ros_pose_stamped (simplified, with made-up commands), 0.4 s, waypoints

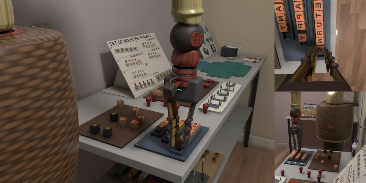R 433 -226 38, 0 1 -100, 4 -100 -1, 19. Camera -181 -488 395, 79 52 -32, 55 -84 1
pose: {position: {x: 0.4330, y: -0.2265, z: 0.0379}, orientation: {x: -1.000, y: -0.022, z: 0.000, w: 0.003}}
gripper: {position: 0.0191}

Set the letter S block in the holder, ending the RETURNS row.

pose: {position: {x: 0.4344, y: -0.2263, z: 0.0350}, orientation: {x: -1.000, y: -0.022, z: -0.001, w: 0.003}}
gripper: {position: 0.0293}
